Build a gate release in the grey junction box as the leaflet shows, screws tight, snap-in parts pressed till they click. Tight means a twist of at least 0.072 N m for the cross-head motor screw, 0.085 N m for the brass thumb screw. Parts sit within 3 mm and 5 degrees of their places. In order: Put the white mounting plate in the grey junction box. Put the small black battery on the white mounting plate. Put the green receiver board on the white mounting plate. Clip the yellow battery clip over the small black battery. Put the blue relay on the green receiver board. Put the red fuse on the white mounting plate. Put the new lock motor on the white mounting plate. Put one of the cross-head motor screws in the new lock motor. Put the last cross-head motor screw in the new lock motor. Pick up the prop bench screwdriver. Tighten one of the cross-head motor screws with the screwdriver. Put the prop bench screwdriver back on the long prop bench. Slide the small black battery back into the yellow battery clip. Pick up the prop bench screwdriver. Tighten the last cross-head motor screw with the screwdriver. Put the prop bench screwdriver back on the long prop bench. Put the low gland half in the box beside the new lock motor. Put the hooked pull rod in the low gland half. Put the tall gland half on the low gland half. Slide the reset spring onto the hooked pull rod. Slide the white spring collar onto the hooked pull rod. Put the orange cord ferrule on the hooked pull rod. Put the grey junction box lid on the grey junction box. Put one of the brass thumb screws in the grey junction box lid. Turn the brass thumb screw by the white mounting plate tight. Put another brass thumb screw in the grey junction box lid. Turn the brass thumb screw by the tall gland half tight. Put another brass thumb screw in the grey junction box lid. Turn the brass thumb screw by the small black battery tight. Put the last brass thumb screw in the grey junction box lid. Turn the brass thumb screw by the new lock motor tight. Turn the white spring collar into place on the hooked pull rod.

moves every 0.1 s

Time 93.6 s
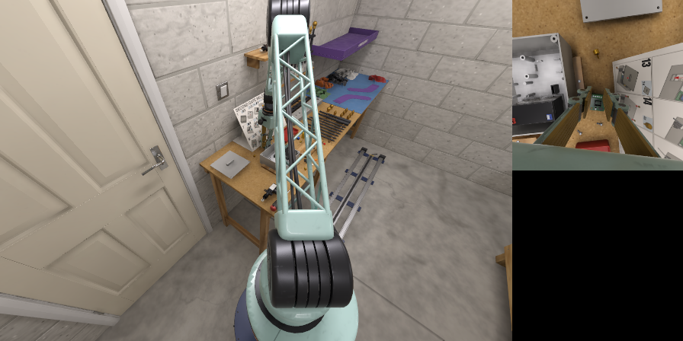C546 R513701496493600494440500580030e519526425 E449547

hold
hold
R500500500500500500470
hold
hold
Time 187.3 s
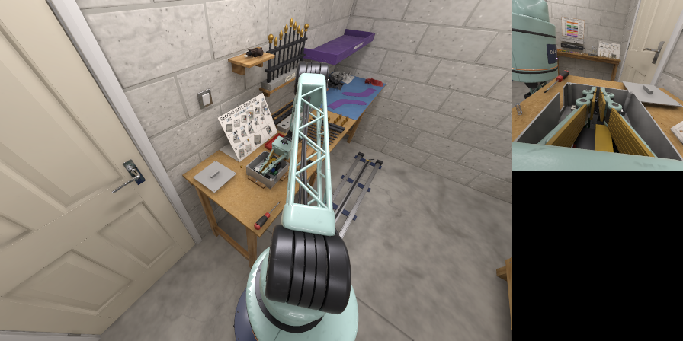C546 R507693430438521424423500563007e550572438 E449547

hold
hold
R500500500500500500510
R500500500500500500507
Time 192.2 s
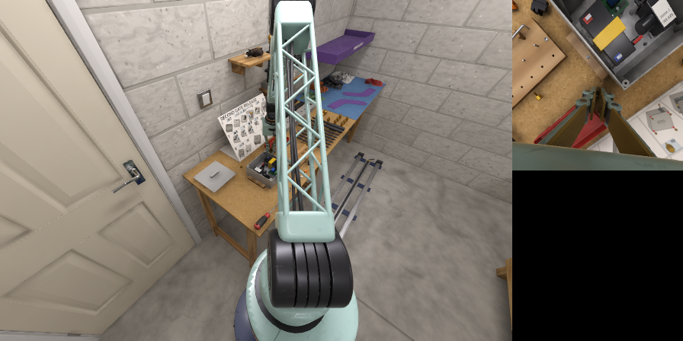C546 R521704481500600500400500496007e521518420 E449547

R500481500
R501472500500503500500
R502472500499508500500
R505479497499515500500
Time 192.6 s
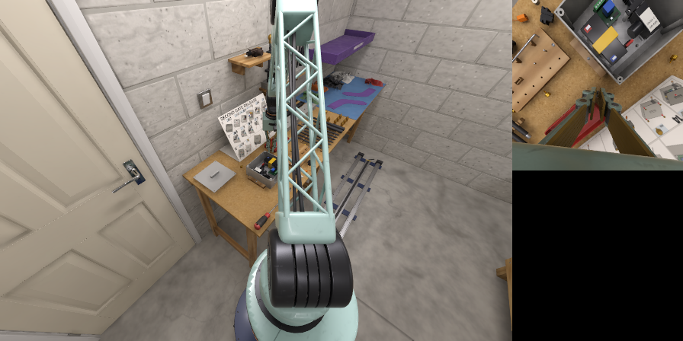C546 R521693481500600501400500502007e521510415 E449547

R508489497499521500500
R512497495499524500500
R514500494499525500500
R515501494500524500500
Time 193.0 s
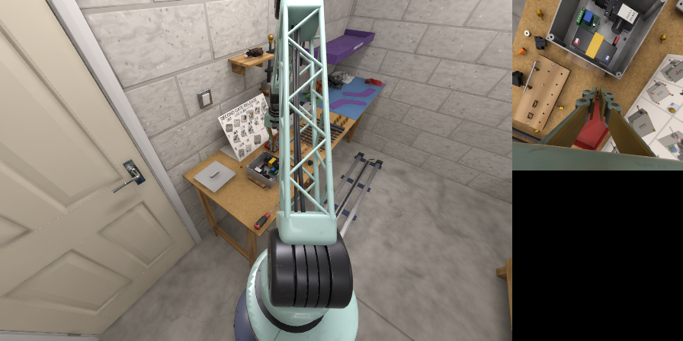C546 R526690479500600500407500537007e524508413 E449547

R516503493500524500500
R515507493500524500500
R515511494500524500500
R513515495500524499500
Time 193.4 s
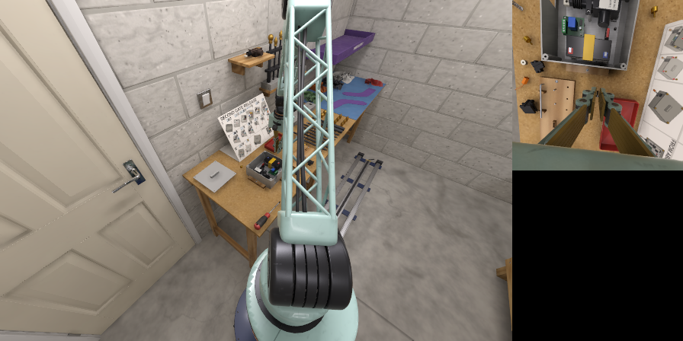C546 R533693476500600500427500568007e529509414 E449547

R510518496500523499500
R505518497500517499500
R503515498500511499500
R501509499
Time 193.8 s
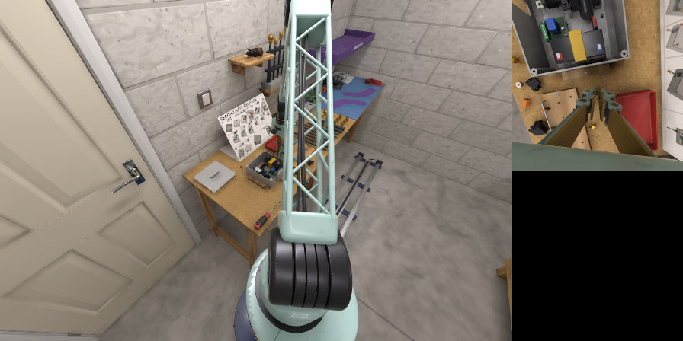C546 R535701475500600500448501585007e531514417 E449547

R500503500501501500500
hold
hold
R500504500
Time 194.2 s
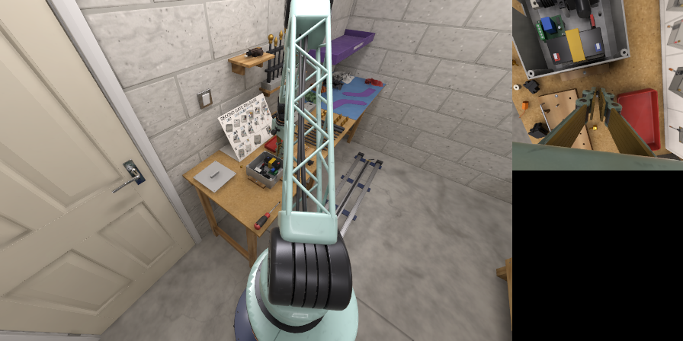C546 R535701475500600501449500586007e531514417 E449547

R500507500
R500506500
hold
hold
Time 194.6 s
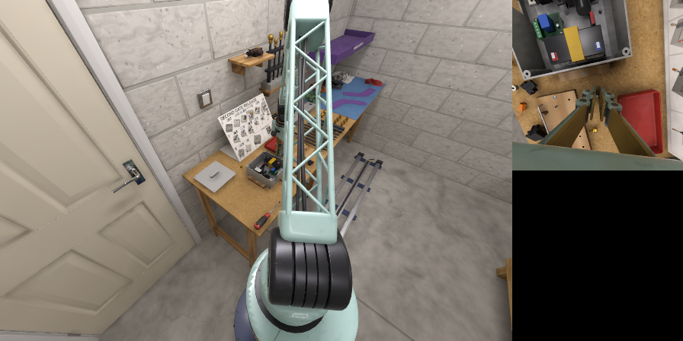C546 R535704475500600500449500586007e531515418 E449547

hold
hold
R500500500500501500513
hold
hold
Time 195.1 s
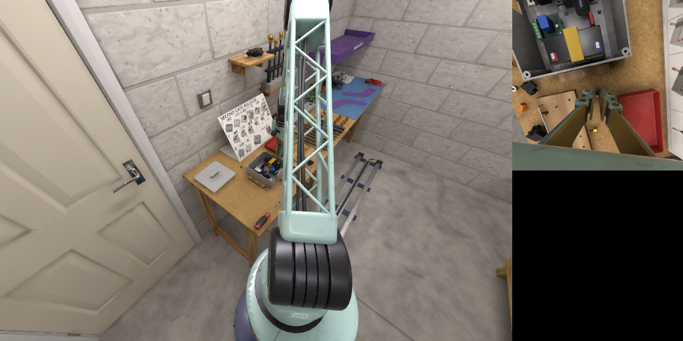C546 R535704475500600500449500586010e531515418 E449547

hold
R500499500
R500492500
R500484500499500501512
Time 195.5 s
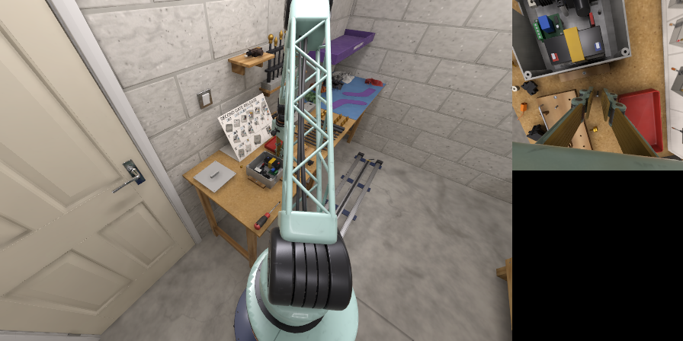C546 R535702475500600500449500586021e531514417 E449547

R501482499495500507500
R502486500491500514500
R503491502488500521500
R502494503485500526500
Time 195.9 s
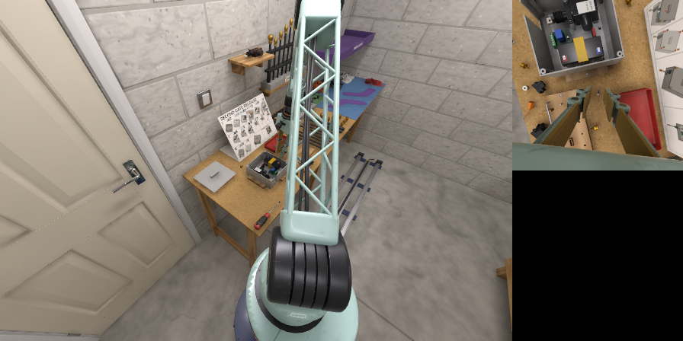C546 R536695475484598489449501586033e540515417 E449547

R503498504484500529500
R504500504485500529500
R504501503486501528500
R503503502487501526500
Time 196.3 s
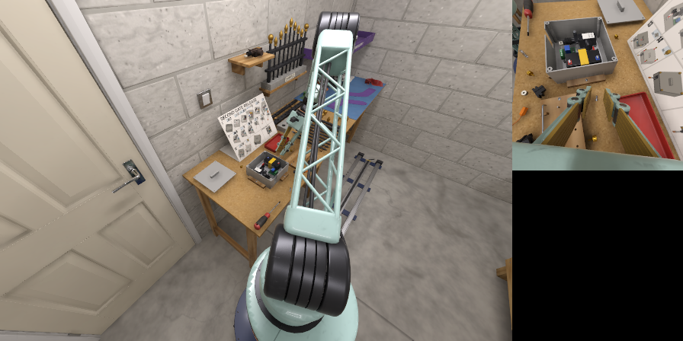C546 R538694476450581469449501586033e559539425 E449547

R503506501488501524500
R502507501488501522500
R502507501489501521500
R501508501490501519500
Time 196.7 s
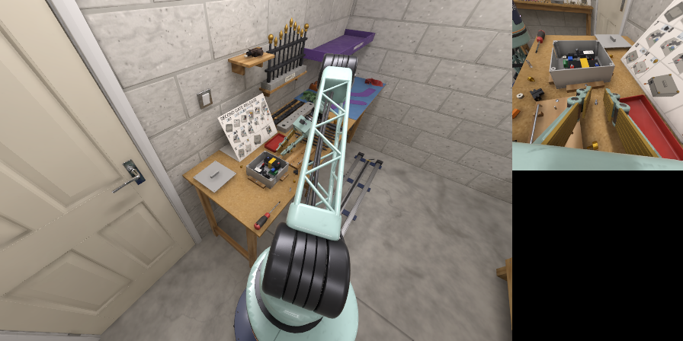C546 R539696477430557457448501585033e571567431 E449547

R501508499492501516500
R500506499494501511500
hold
R500501500499501503500
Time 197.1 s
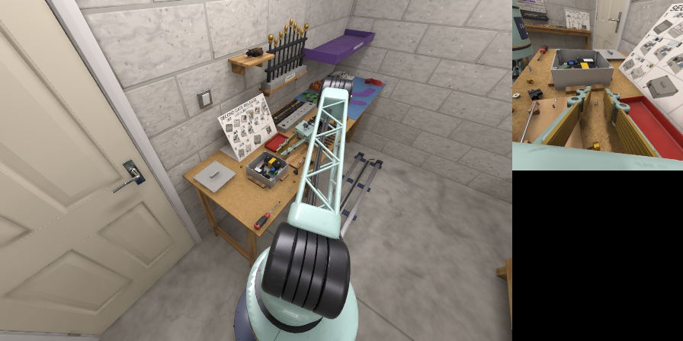C546 R539698477423542453448501586033e575585433 E449547

hold
R500501500500501501491
R499503500500499500500
R499509500500497500500
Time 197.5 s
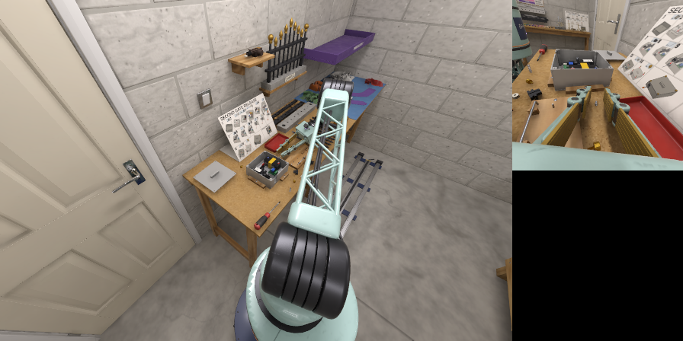C546 R539698477422541453449500586032e575586433 E449547

R499513501499497500500
R500512501
R500509500
hold
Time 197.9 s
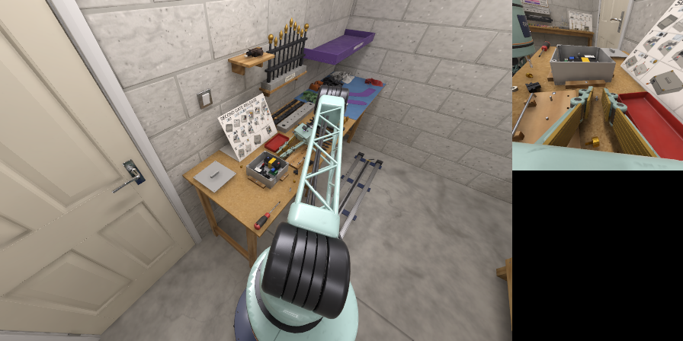C546 R539703477423541450446501584024e574593434 E449547

R500501499501500500500
hold
R500501500500500500476
hold
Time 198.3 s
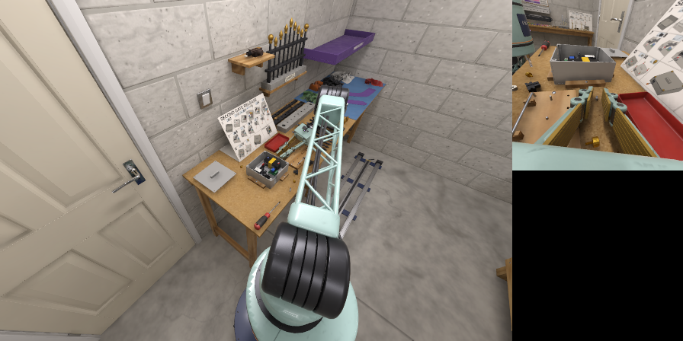C546 R539703477423541450446500584024e574593434 E449547

hold
hold
hold
hold
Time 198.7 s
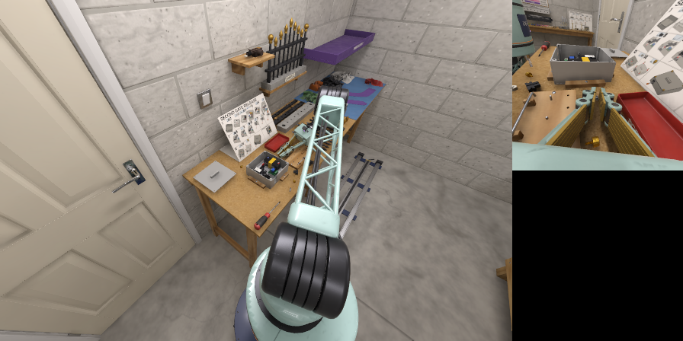C546 R539703477423540450446500584007e574593434 E449547

R500500500
hold
hold
R500491500501499500500
R499482499503497501500
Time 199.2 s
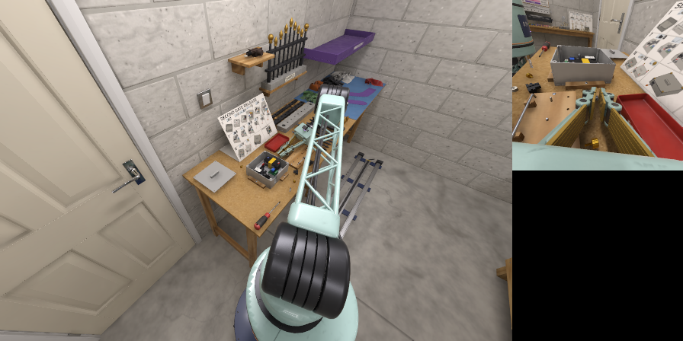C546 R539701477423541450445499584007e574592434 E449547

R499476497508490502500
R498476495512484504500
R496477493513480505500
R495478491514480505500
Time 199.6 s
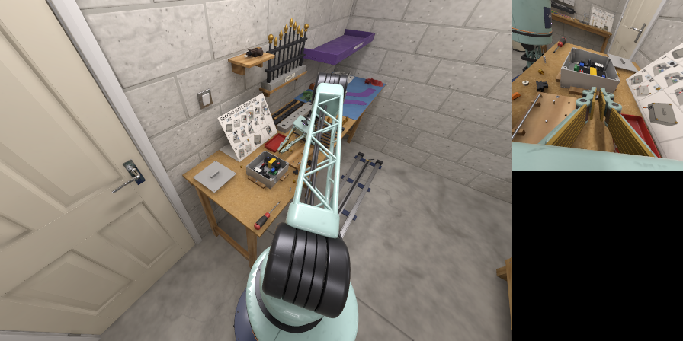C546 R538691474432546442429480568007e569580434 E449547

R494480491514480504500
R494482489514480504500
R492484488514480504500
R492485487514480504500
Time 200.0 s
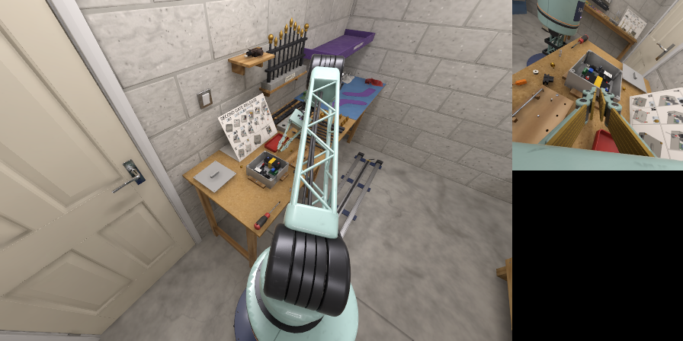C546 R535684470444554437417464543007e560565434 E449547

R492486486515480504500
R492488485515480504500
R491489484515480504500
R490491484515480504500
